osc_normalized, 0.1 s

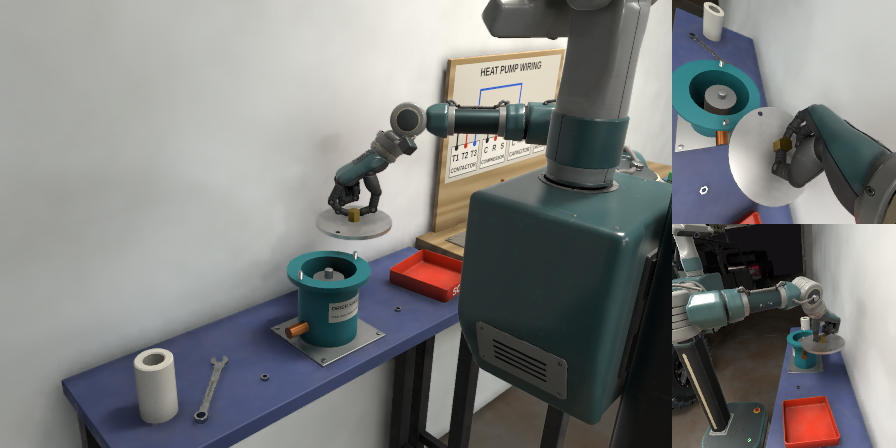R 575 -202 971, -1 0 -100, 65 76 -1, 8, tips 18 31 108, 18 63 109, 6 45 63, -10 42 56, -22 41 51. Camera -198 606 1407, 66 -65 -38, -69 -72 2

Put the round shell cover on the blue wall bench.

[0.027, -0.054, -0.066, 0.002, 0.000, 0.040, 1.00, 0.000, 0.000, 0.000, 0.000, 0.000, 0.000, 0.000, 0.000, 0.000, 0.000, 0.000, 0.000, 0.000, 0.000, 0.000]
